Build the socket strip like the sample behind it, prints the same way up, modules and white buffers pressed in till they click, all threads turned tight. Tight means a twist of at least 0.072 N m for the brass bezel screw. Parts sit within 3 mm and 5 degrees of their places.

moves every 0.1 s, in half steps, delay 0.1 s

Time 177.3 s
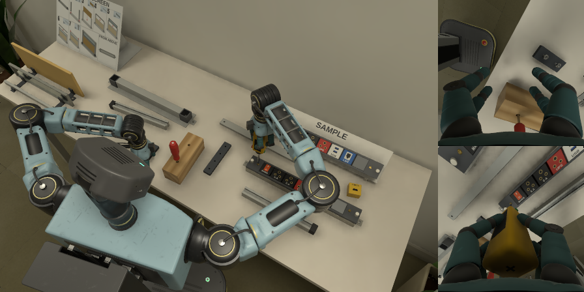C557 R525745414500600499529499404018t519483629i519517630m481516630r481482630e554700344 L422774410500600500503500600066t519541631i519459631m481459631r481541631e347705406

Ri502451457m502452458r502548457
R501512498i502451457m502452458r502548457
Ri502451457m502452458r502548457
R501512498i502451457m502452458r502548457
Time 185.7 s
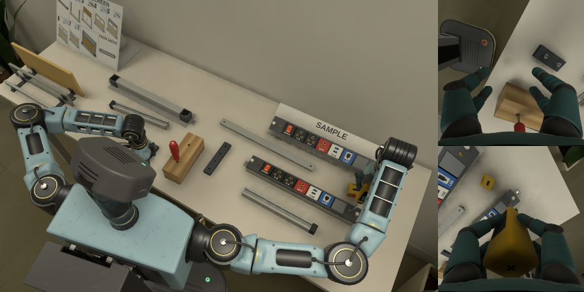C557 R603741363500600500529500404018t519482629i519517630m481516630r481482629e562704301 L422774410500600500503500600066t519541631i519459631m481459631r481541631e347705406

Ri503452458m503452457r502548455
Ri503452458m503452457r502548455
Ri503452458m503452457r502548455
Ri503452458m503452457r502548455
R497496501i503452458m503452457r502548455
R494502506499500497500i503452458m503452457r502548455
R493508512497502496500i503452458m503452457r502548455
R493512512i503452458m503452457r502548455
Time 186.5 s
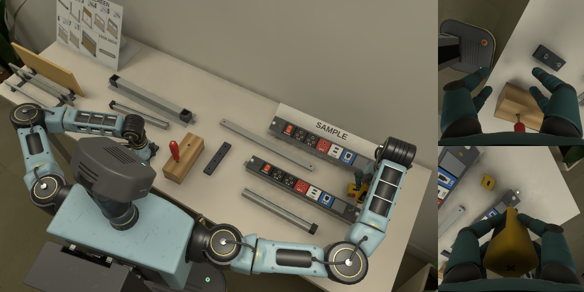C557 R603741364500600500529500404018t519482629i519517630m481516630r481482629e562704301 L422774410500600500503500600066t519541631i519459631m481459631r481541631e347705406

R494512510i503452458m503452457r502548455
R497510505i503452458m503452457r502548455
R497508501i503452458m503452457r502548455
R498506499i503452458m503452457r502548455
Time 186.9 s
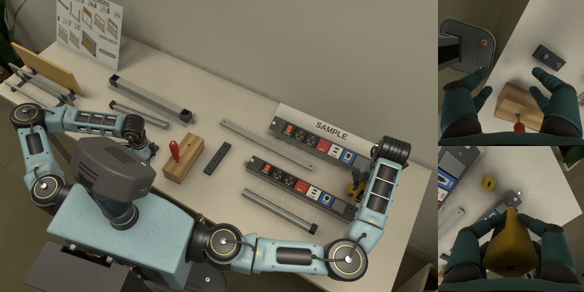C557 R603744366501600498529498404018t519482629i519517630m481516630r481482629e562704303 L422774410500600500503500600066t519541631i519459631m481459631r481541631e347705406

R497504498i503452458m503452457r502548455
R497506498i503452458m503452457r502548455
R497508498t499533482i503452458m503452457r502548455
R498510499i503452458m503452457r502548455
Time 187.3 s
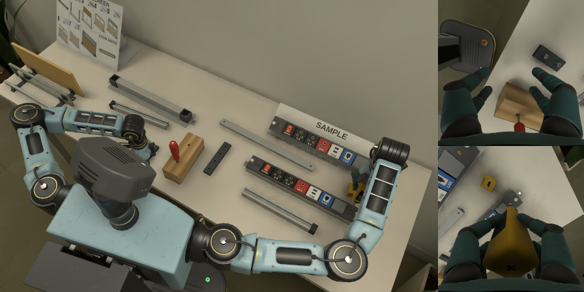C557 R603745366501600499529499404018t519482629i519517630m481516630r481482629e562705302 L422774410500600500503500600066t519541631i519459631m481459631r481541631e347705406

R499512497i503452458m503452457r502548455
Ri503452458m503452457r502548455
R501512498i503452458m503452457r502548455
Ri503452458m503452457r502548455
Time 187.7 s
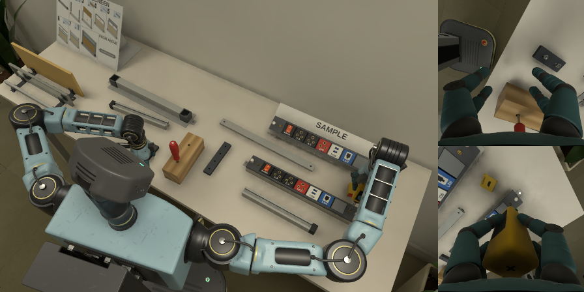C557 R602745366501600499529499404018t519482629i519516630m481516630r481482629e562705302 L422774410500600500503500600066t519541631i519459631m481459631r481541631e347705406

Ri503452458m503452457r502548455
Ri503452458m503452457r502548455
Ri503452458m503452457r502548455
R501512498i503452458m503452457r502548455
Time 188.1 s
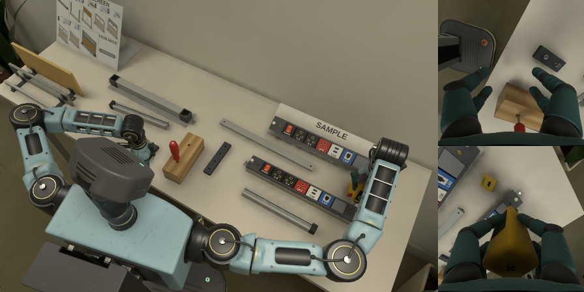C557 R602745366501600499529499404018t519482629i519516630m481516630r481482629e562705302 L422774410500600500503500600066t519541631i519459631m481459631r481541631e347705406

Ri503452458m503452457r502548455
Ri503452458m503452457r502548455
Ri503452458m503452457r502548455
Ri503452458m503452457r502548455
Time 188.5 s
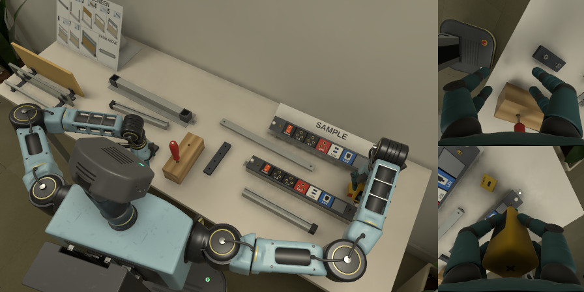C557 R602746366501600499529499404018t519482629i519516630m481516630r481482629e562705302 L422774410500600500503500600066t519541631i519459631m481459631r481541631e347705406

Ri503452458m503452457r502548455
Ri503452458m503452457r503548455
Ri503452458m503452457r503548455
Ri503452458m503452457r503548455
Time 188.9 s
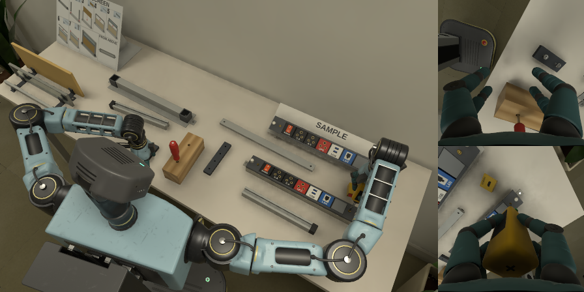C557 R602746366501600499529499404018t519482629i519516630m481516630r481482629e562705302 L422774410500600500503500600066t519541631i519459631m481459631r481541631e347705406

Ri503452458m503452456r503548454
R501510498i503452458m503452457r503548454
Ri503452458m503452457r503548454
Ri503452458m503452457r503548455
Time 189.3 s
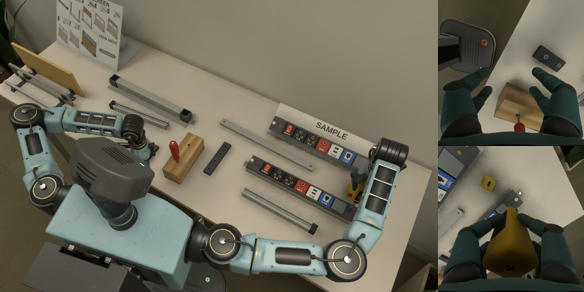C557 R602746366501600499529499404018t519482629i519516630m481516630r481482629e562705302 L422774410500600500503500600066t519541631i519459631m481459631r481541631e347705406

Ri503452458m503452457r503548455
R499510497i503452458m503452457r503548454
Rt498533482i503452458m503452457r503548454
Ri503452458m503452457r503548454
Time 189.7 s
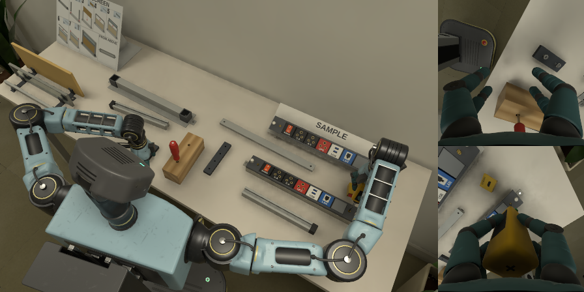C557 R602746366501600499529499404018t519482629i519516630m481516630r481482629e562705302 L422774410500600500503500600066t519541631i519459631m481459631r481541631e347705406

R502510497i503452458m503452457r503548454
Ri503452458m503452456r503548454
Ri503452458m503452456r503548454
Ri503452458m503452456r503548454
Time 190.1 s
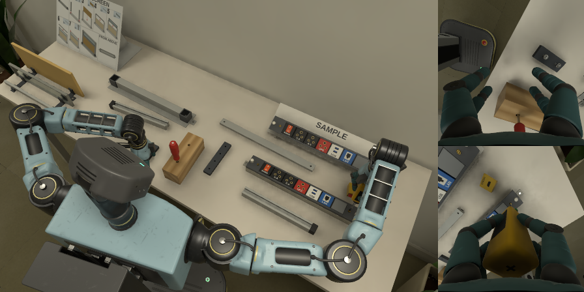C557 R602746366501600499529499404018t519482629i519516630m481516630r481483629e562705302 L422774410500600500503500600066t519541631i519459631m481459631r481541631e347705406

Ri503452458m503452457r503548454
Ri503452458m503452457r503548454
R499510497i503452458m503452456r503548454
Ri503452458m503452456r503548454
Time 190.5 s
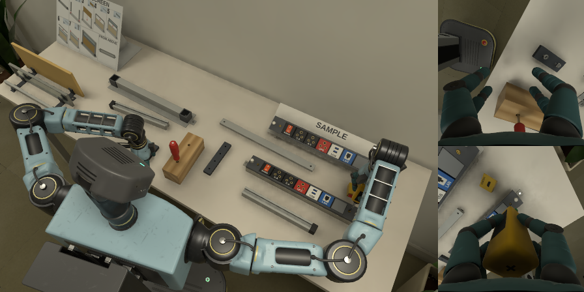C557 R602746366501600499529499404018t518482629i519516630m481516630r481483629e562705302 L422774410500600500503500600066t519541631i519459631m481459631r481541631e347705406

Ri503452458m503452456r503548454
Ri503452458m503452456r503548454
Ri503452458m503452456r503548454
Ri503452458m503452456r503548454
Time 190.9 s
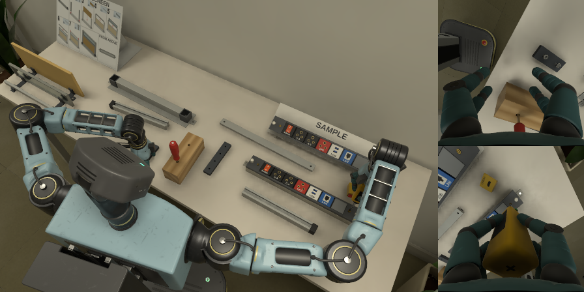C557 R602746366501600499529499404018t518482629i519516630m481516630r481483629e562705302 L422774410500600500503500600066t519541631i519459631m481459631r481541631e347705406

Ri503452458m503452456r503548454
Ri503452458m503452456r503548454
Ri503452458m503452456r503548454
Ri503452458m503452456r503548454
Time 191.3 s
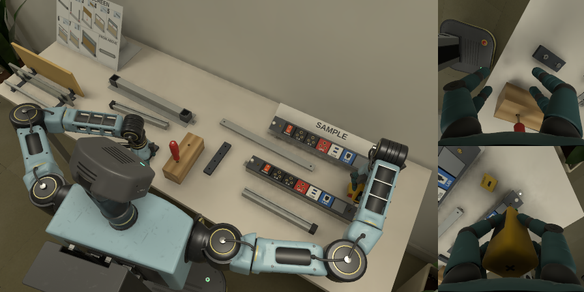C557 R602746366501600499530499405018t518482630i519516630m481516630r481483629e562705302 L422774410500600500503500600066t519541631i519459631m481459631r481541631e347705406

Ri503452458m503452456r503548454
Ri503452458m503452456r503548454
Ri503452458m503452456r503548454
R501506498500500500500i503452458m503452456r503548454
R501502498500496500500i503452458m503452456r503548454
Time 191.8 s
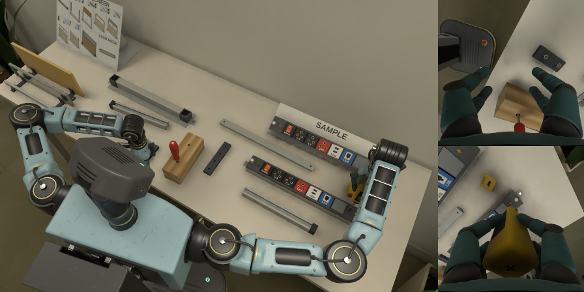C557 R602746366501600499530499405018t518482630i519516630m481516630r481483629e562705302 L422774410500600500503500600066t519541631i519459631m481459631r481541631e347705406

R501496498500494500500i503452458m503452456r503548454
R499490497499494502500i503452458m503452456r503548454
R498488499i503452458m503452456r503548454
R497488498500498500500i503452458m503452456r503548454
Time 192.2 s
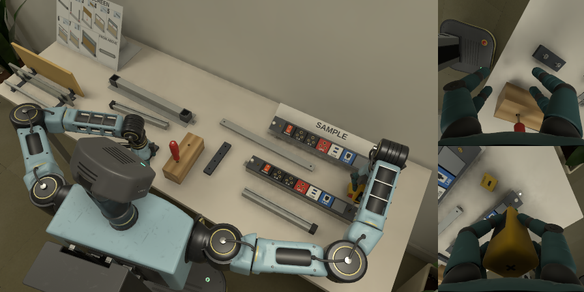C557 R603746366501600499532499405018t518482630i519516630m481516630r481483629e562705302 L422774410500600500503500600066t519541631i519459631m481459631r481541631e347705406

Ri503452458m503452456r503548454
Ri503452458m503452456r503548454
Ri503452458m503452456r503548454
R498496499i503452458m503452456r503548454
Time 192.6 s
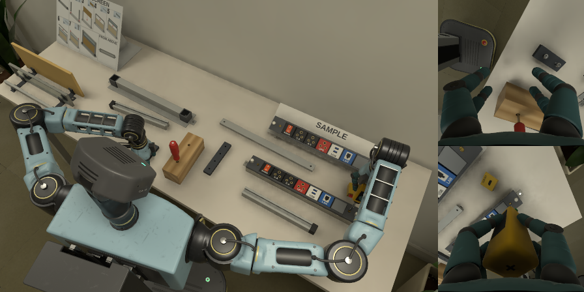C557 R602745366501600499534499406018t518482630i519516630m481516630r481482629e562705302 L422774410500600500503500600066t519541631i519459631m481459631r481541631e347705406

R498494499i503452458m503452456r503548454
R498482499500504500500i503452458m503452456r503548454
R497468498502510501500i503452458m503452456r503548454
R497460498i503452458m503452456r503548454
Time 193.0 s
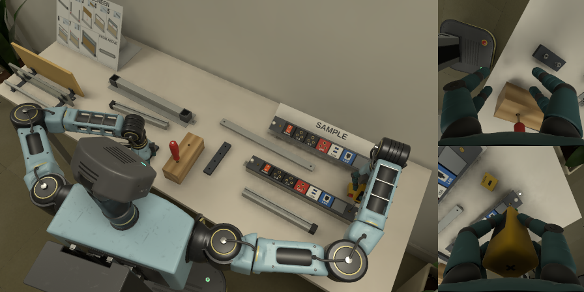C557 R603745366501600499533499406018t518482630i519516630m481516630r481482629e562705302 L422774410500600500503500600066t519541631i519459631m481459631r481541631e347705406

R496460500i503452458m503452456r503548454
R489462503i503452458m503452456r503548454
R477466508i503452458m503452456r503548454
R454474518i503452459m503452457r503548454
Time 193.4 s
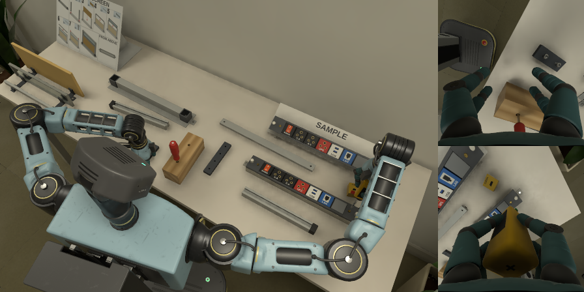C557 R602739366500600500529500404018t518482630i519516630m481516630r481482629e562704303 L422774410500600500503500600066t519541631i519459631m481459631r481541631e347705406

R429484529i503452459m503452457r503548454
R395490545i503452458m503452456r503548454
R368494557i503452458m503452456r503548454
R344494567i503452459m503452457r503548454
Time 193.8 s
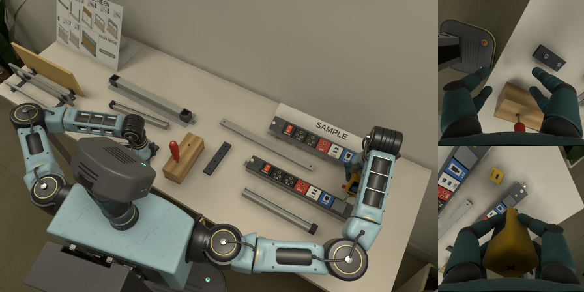C557 R593736370501600500529500404018t518482630i519516630m481516630r481483629e562704304 L422774410499600500503500600066t519541631i519459631m481459631r481541631e347705406

R332494572i503452459m503452457r503548454
R327494573i503452459m503452457r503548454e499490559
R324494574i503452459m503452457r503548454
R324494574i503452459m503452457r503548454
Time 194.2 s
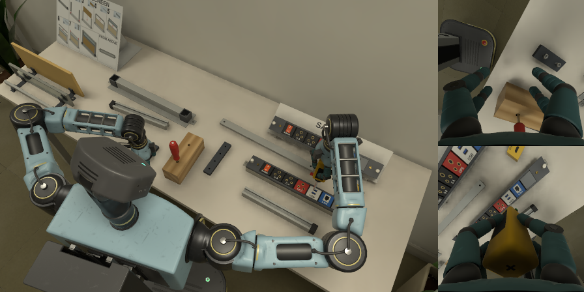C557 R568736382501600500530499404018t518482630i519516630m481516630r481483629e563703309 L422774410499600500503500600066t519541631i519459631m481459631r481541631e347705406

R324494574i503452459m503452457r503548454
R324494574i503452459m503452457r503548454
R324494574i503452459m503452457r503548454
R323494576i503452459m503452457r503548454
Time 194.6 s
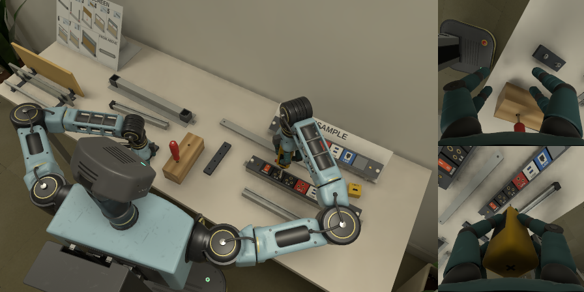C557 R544735393501600500530499404018t518482630i519516630m481516630r481483629e561701325 L422774410499600500503500600066t519541631i519459631m481459631r481541631e347705406

R321496575i503452459m503452457r503548454e437482634
R321496575i503452459m503452457r503548454
R324496574i503452459m503452457r502548454
R324494574i503452459m503452457r502548454
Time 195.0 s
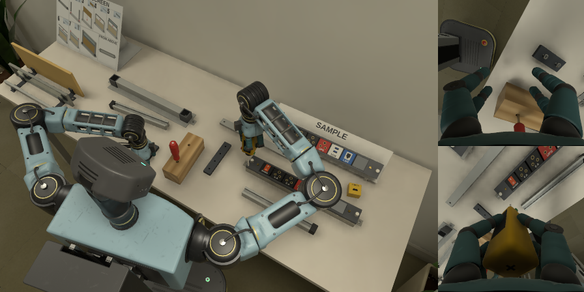C557 R512735408501600499530499404018t518482630i519516630m481516630r481483629e553699346 L422774410499600500503500600066t519541631i519459631m481459631r481541631e347705406

R324494574i503452459m503452457r502548454
R328494571i503452459m503452457r502548454
R335494571i503452459m503452457r502548454
R354496561i503452459m503452457r502548454
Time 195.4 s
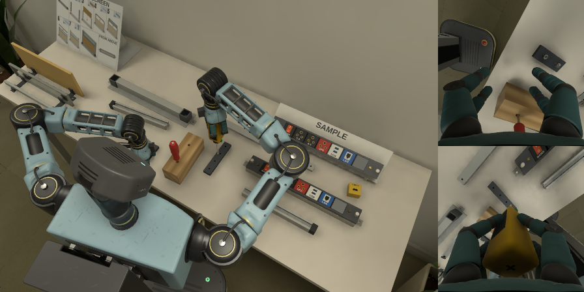C557 R484734420501600499530499404018t518482630i519516630m481516630r481483629e534696366 L422774410500600500503500600066t519541631i519459631m481459631r481541631e347705406

R376496550i503452459m503452457r502548454
R410498535i503452459m503452457r502548454
R442498523i503452459m503452457r502548454
R469498510i503452459m503452457r502548454
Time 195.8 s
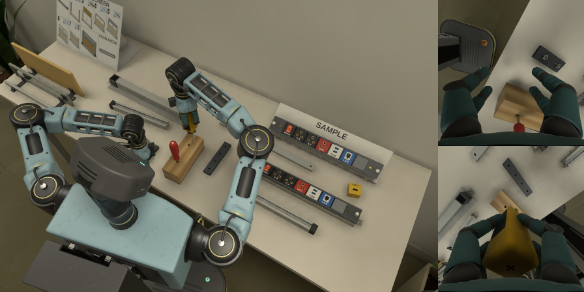C557 R463734430501600499530499405018t518482630i519516630m481516630r481483629e514694376 L422774410500600500503500600066t519541631i519459631m481459631r481541631e347705406

R488496505i503452459m503452456r502548454
Ri503452459m503452456r502548454
Ri503452459m503452456r502548454
Ri503452459m503452457r502548454
